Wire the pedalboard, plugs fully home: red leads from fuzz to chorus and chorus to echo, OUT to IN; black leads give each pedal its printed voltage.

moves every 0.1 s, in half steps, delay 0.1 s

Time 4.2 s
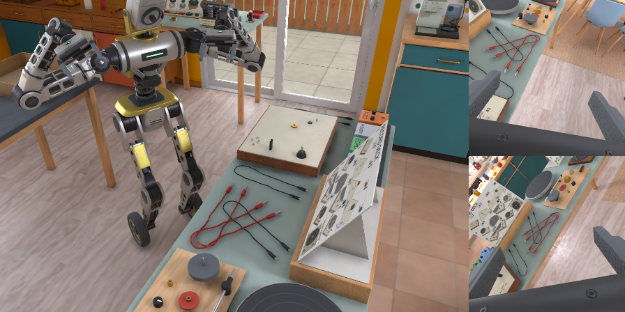C536 R376632557556543429418543461110e306666578 L481644605484551415402504521110e523674679

B551500495
B557500495
B561499495
B564499494
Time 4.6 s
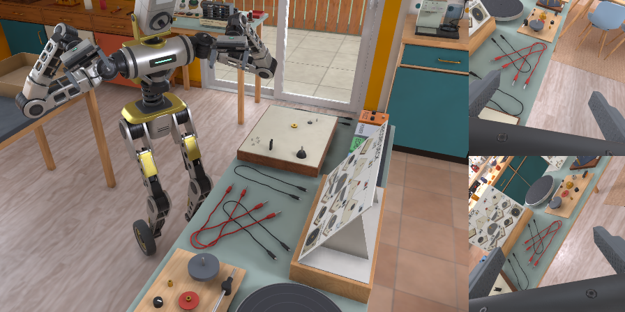C536 R386633542555543429418543462110e317666561 L491644588482551416403504522110e535674659

L500500500 B566500494
B566500494
B565500494
B562500494
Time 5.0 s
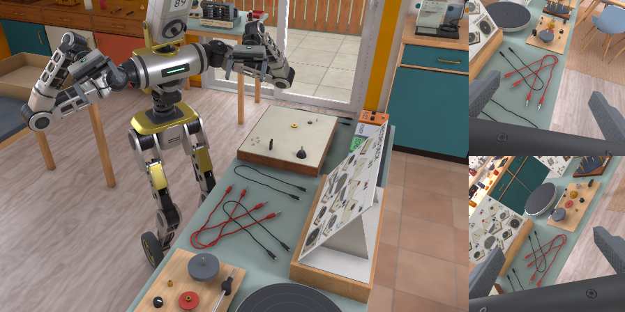C536 R400633518554543428417543463110e332666538 L507644563481551416403503524110e552674633

B558500495
B553499496
B547499496
B539500496
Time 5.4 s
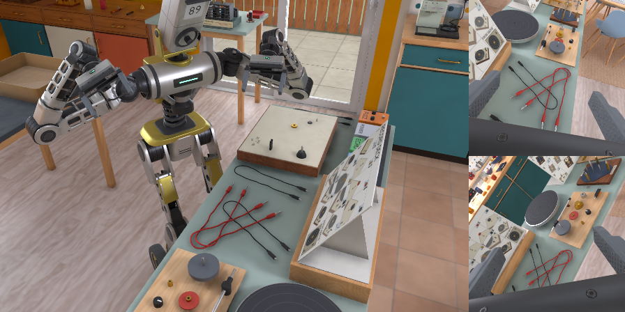C536 R415633493553543427417542465110e345666518 L522644536479551417403503526110e566674609

B530500497
B521500498
B512500499
hold
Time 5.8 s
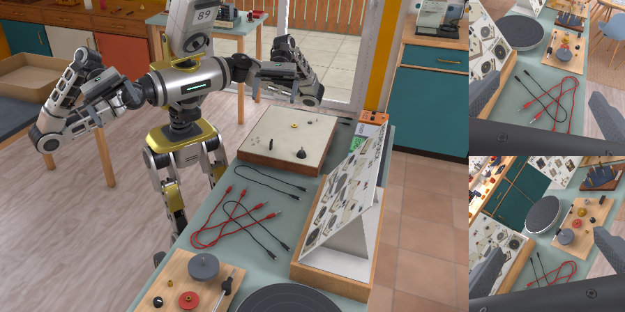C536 R421633482552543426416543466110e351666507 L529644523478551417404503527110e574674595

hold
hold
hold
hold
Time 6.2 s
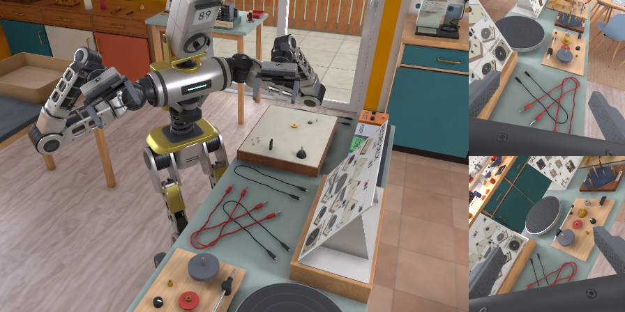C536 R421633481552543426416543466110e352666506 L529644523478551417404503527110e574674595

L509516493502492501496
L519534484503484499490
L528550476504476500500
L536560473504470500494
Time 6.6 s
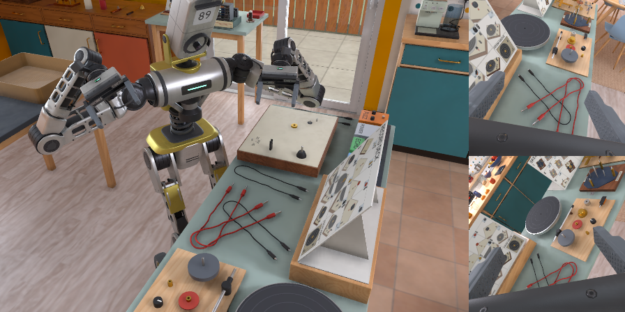C536 R421633481552543426416543466110e352666506 L531646521482552416403503523100e574676596

L539566476506466500500
L537568482506466500493
L533570491506466500500
L530570499506464500494
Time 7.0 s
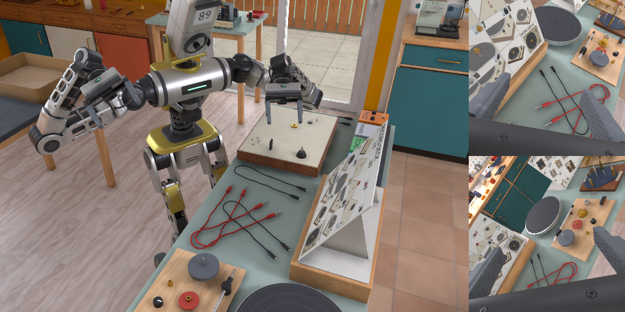C536 R421633481552543426416543466110e352666506 L539662515504556417400503497087e573681599

L531570503506464502500
L528570504506466502493
L530570505506466502500
L528568506506466502493
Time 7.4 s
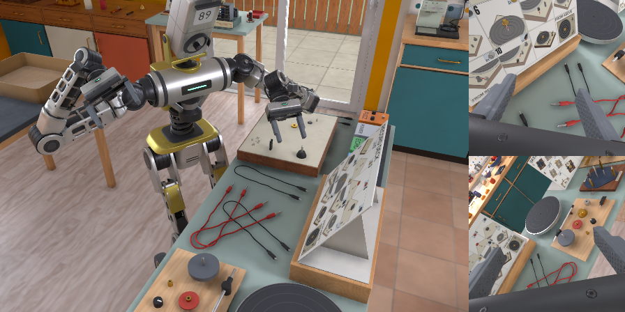C536 R421633481552543426416543466110e352666506 L545676516523559422404502473074e570687603

L528568506506464502500
L528570506505464504494e487522501
L528570506505466504500e499504504
L527570508505466504493e504494501
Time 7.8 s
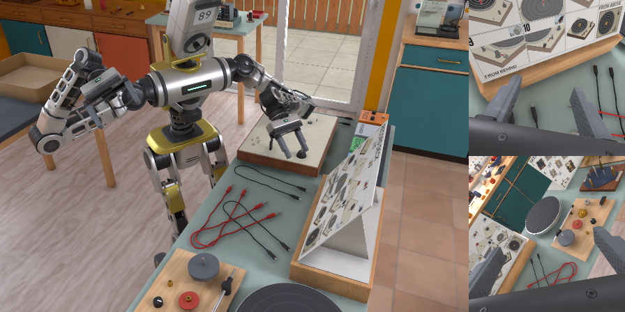C536 R421633481552543426416543466110e352666506 L552693517543563435416501446061e567693603

L524568511505466504500e510484497
L522570517504466506493e518466492
L519570522504464506500e520460486
L513568528504466506495e513470483
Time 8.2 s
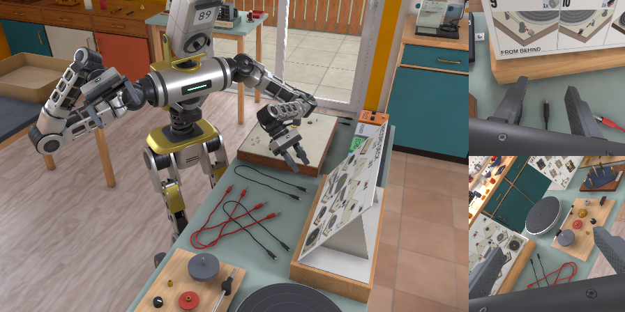C536 R421633481552543426416543466110e352666506 L558709520556567450433500426047e569689603

L507562533502470505500e506484489
L505554532502472505500e502494490
L502540524503478503500e499500491
L501528515501486503500e498502495
